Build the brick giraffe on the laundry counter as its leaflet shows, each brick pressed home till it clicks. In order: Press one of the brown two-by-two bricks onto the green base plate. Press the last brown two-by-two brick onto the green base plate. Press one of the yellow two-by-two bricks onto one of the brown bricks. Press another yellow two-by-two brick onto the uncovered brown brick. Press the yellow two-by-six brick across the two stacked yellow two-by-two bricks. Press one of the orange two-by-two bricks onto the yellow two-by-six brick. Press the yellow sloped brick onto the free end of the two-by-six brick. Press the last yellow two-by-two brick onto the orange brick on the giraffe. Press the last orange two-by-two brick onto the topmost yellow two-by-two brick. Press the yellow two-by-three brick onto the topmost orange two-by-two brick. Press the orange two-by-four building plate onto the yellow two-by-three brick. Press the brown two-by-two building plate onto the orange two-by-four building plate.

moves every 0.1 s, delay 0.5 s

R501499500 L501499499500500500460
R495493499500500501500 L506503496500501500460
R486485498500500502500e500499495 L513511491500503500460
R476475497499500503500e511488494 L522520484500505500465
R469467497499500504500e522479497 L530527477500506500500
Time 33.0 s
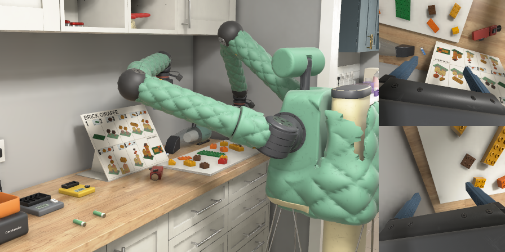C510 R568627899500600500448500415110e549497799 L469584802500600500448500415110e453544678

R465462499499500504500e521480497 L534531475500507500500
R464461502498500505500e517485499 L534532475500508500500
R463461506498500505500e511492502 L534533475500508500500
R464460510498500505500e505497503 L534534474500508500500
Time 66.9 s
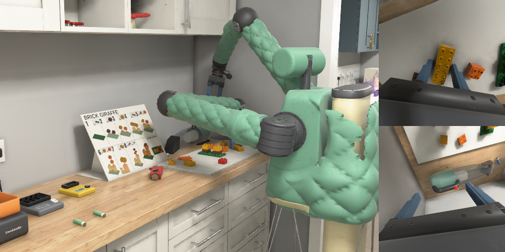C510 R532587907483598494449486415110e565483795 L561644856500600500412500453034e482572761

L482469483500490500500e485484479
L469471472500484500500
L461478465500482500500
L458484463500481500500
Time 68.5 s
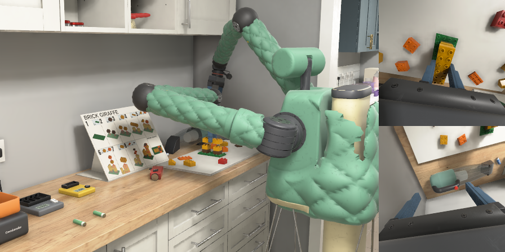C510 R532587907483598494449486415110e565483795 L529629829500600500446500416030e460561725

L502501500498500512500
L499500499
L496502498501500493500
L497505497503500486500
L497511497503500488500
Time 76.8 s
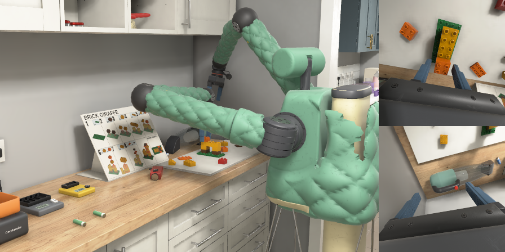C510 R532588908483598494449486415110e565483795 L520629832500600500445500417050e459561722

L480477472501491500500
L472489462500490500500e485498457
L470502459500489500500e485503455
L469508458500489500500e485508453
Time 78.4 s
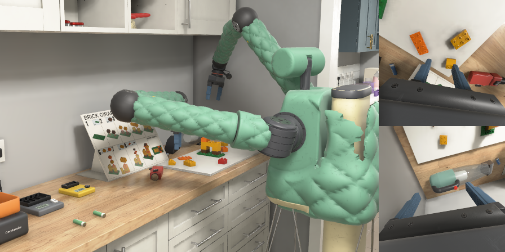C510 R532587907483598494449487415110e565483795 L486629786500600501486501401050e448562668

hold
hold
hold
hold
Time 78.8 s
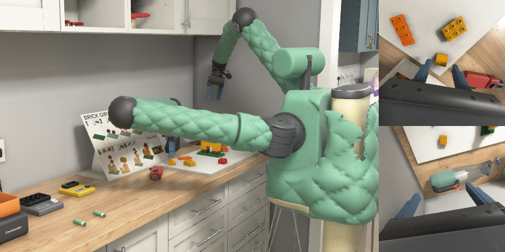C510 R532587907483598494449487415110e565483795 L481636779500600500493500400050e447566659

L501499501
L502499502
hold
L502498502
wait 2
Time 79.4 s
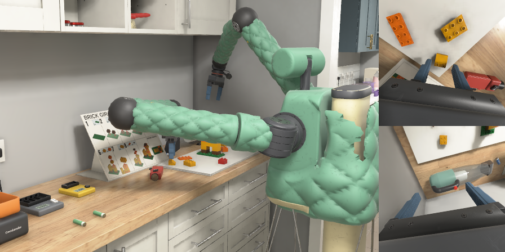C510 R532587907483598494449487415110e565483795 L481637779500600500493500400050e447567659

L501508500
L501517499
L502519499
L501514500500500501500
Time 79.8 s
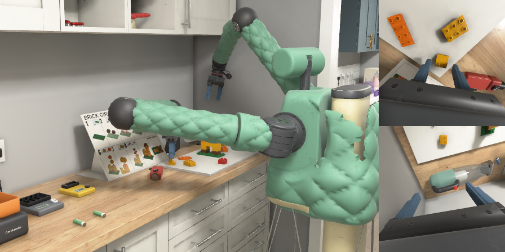C510 R532587907483598494449487415110e565483795 L481637780500600500493500400050e447567659

L501507500
hold
hold
L502498500500500500473
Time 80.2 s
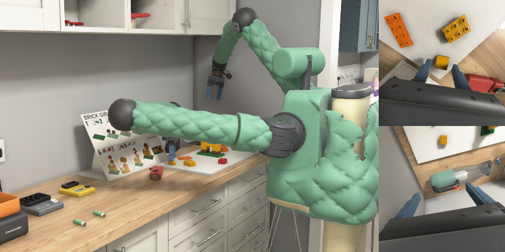C510 R532587907483598494449487415110e565483795 L481641780500600500493500400050e447569660

hold
hold
hold
L501497501
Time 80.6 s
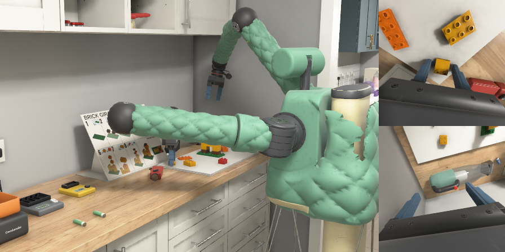C510 R532587907483598494449487415110e565483795 L481645780500600500493500400050e446571660

L502488502500500500491e501493505
L506477504500502500500e501489506
L517471512500505500500e501488517
L528472521500509500500e501489531
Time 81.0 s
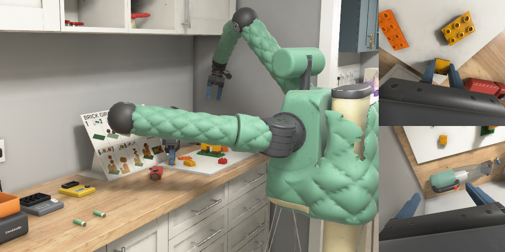C510 R532587907483598494449487415110e565483795 L481645780500600500493500400031e447571660

L536478529500511500500e501492541
L539484532500511500500e502493545
L541488532500511500500e504495549
L541489532500511500500e505496548
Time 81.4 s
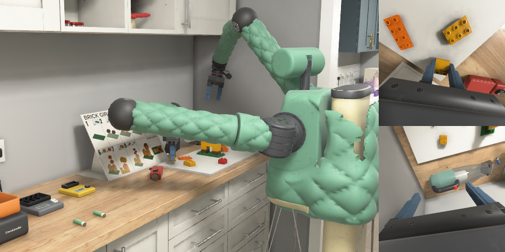C510 R532587907483598494449487415110e565483795 L482639781500600500491500400031e447568661

L541489532500511500500e507497549
L541489531500511500500e509497549
L540489531501510500500e511498547
L540490531501510500500e512499546
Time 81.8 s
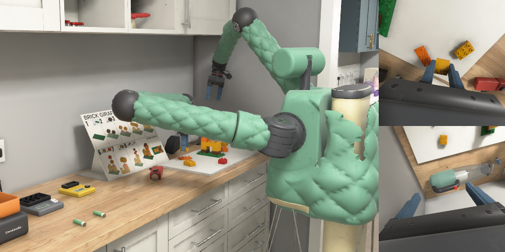C510 R532587907483598494449487415110e565483795 L497631793500600500476500403031e448563676

L536491528500510500500e513500543
L533492526500509500500e513501540
L528496521501507500500e511503532
L522500516501506500500
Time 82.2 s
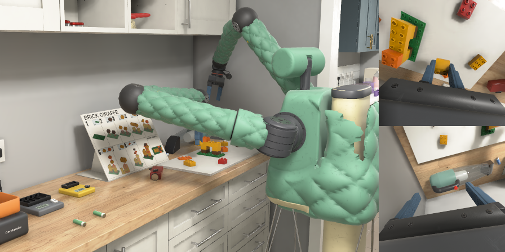C510 R532587907483598494449487415110e565483795 L514627807500600500461500408031e451559696

L515503510
L508504505
L503503501
hold
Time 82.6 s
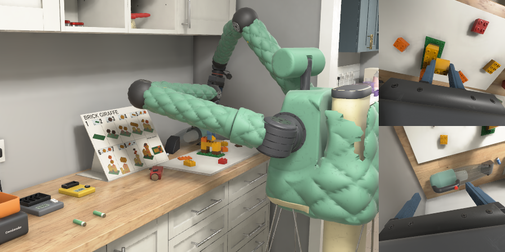C510 R532587908483598494449486415110e565483795 L528624819500600500449500414031e457557714

hold
hold
hold
hold
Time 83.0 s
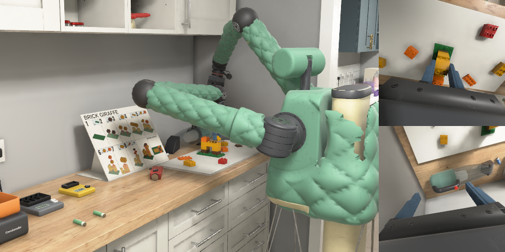C510 R532587907483598494449486415110e565483795 L534625823500600500445500416031e460557722

L499499497
hold
hold
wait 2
L501501497508500501500
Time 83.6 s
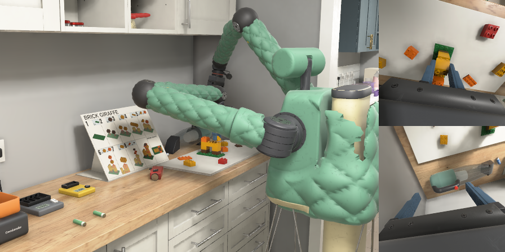C510 R532587907483598494449486415110e565483795 L534626823500600500445500416031e460558723

L501504496515500503500
L501503497512501502500
L500500500503501500500
L501501502492500498500
L501503502486500498500
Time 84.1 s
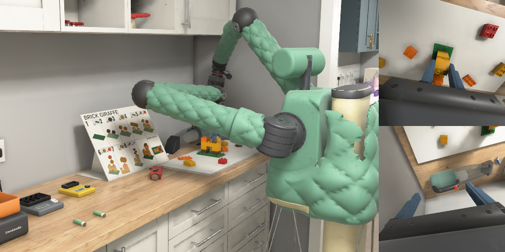C510 R532587907483598494449486415110e565483795 L534626823500600500445500416031e460558722

L501507501489500498500
L500510500
L500510498
hold
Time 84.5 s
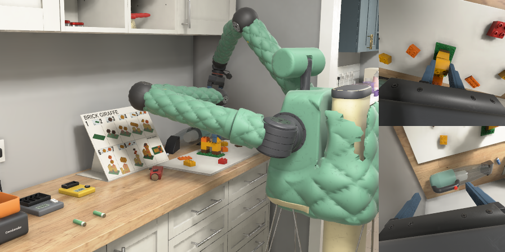C510 R532587907483598494449487415110e565483795 L534627822497599514444510418031e457559717

hold
hold
L500504499
L500501499500500500519
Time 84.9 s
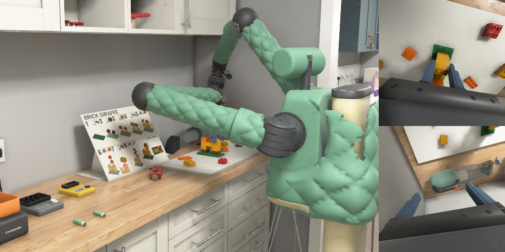C510 R532588908483598494449486415110e565483795 L534629823500600500445500417031e459560723

L500500498
Le500500500
hold
hold
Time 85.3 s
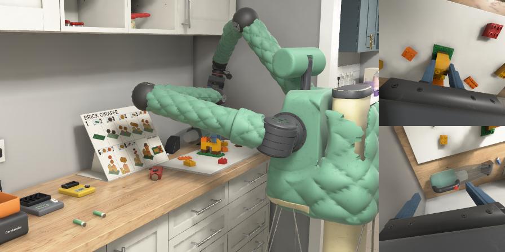C510 R532587907483598494449486415110e565483795 L534629823500600500445500417031e459560723

hold
L501496499
L501485500
L501474502500501500500
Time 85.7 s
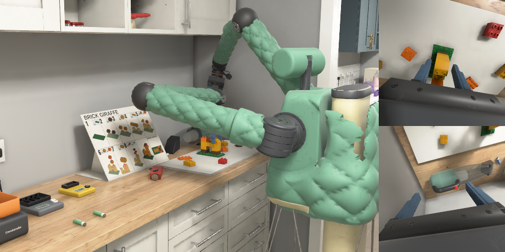C510 R532588908483598494449486415110e565483795 L533630823500600500445500417050e460560723

L504469513500503500500
L507473526500504500500
L511488540500505500500
L512505548500505501500e520510542
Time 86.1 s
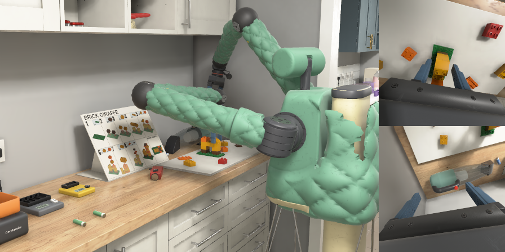C510 R532587907483598494449486415110e565483795 L534628823500600500445500417050e460559723

L513516551500505500500e522516545
L513517549501505500500e523517543
L513518549501505500500e524520542
L512517549501505501500e526520541
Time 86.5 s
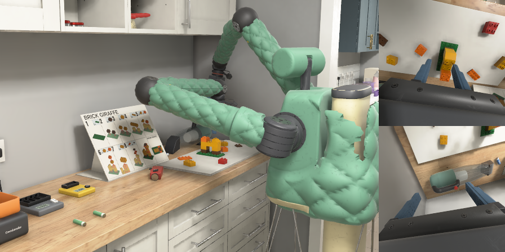C510 R532587907483598494449486415110e565483795 L535617831500600500441500419050e463555727

L512517546501505501500e526521538
L511518542501504500500e526522536
L509517535501503500500e523520530
L506516526501503500500e518518523
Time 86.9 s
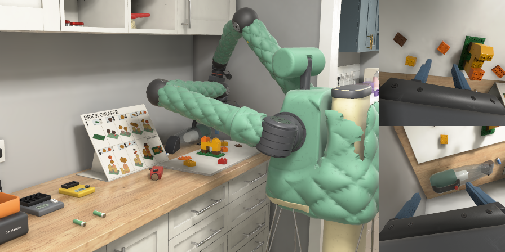C510 R532588908483598494449486415110e565483795 L541624853500600500435500424050e472558744

L504513515
L502510507
L501504502
hold
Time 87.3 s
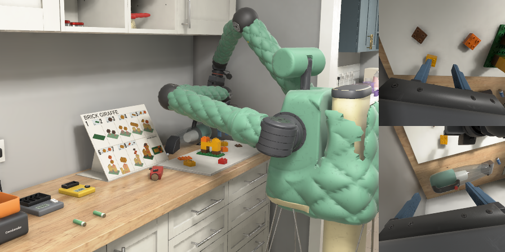C510 R532587907483598494449486415110e565483795 L545631872500600499431500428050e483565760

L501499499
hold
L500500499
L500507499
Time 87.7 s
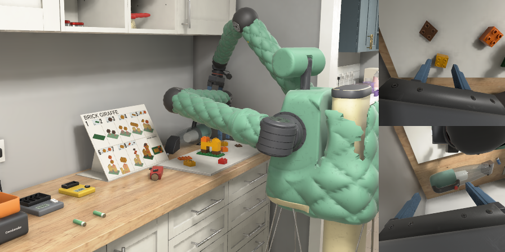C510 R532587907483598494449486415110e565483794 L546637878500600500429500429050e488569767

L500515498
L501517498
L501512499
L501506499
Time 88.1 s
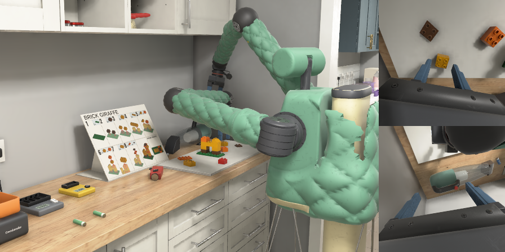C510 R532587907483598494449486415110e565483795 L547637878500600500429500429050e488570767

hold
hold
L500498499500500500473
L500498499
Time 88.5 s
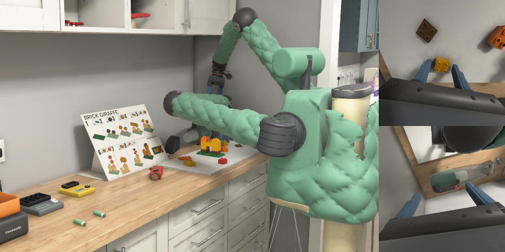C510 R532587907483598494449486415110e565483795 L547643878500600500429500429050e488573767

hold
hold
L500496498
L500487497500500500491e501496500
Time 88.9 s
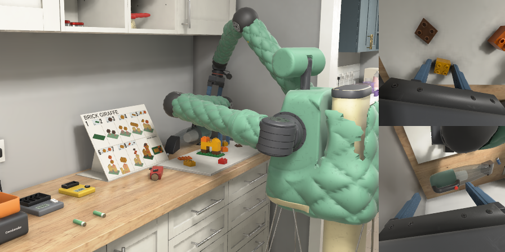C510 R532587907483598494449486415110e565483795 L547645878500600500429500429050e488574767

L498477495500499500500
L492469484500497500500
L485468472500496500500
L479472463500495500500e475486470
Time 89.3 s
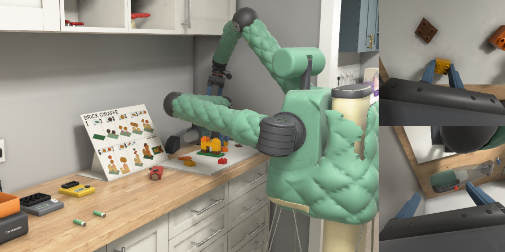C510 R532587907483598494449486415110e565483795 L547645879500600500429500429031e488574768

L478477460500495500500e474488467
L477481457500495500500e473491464
L477483458499495500500e474494463
L476482457499494500500e475493462
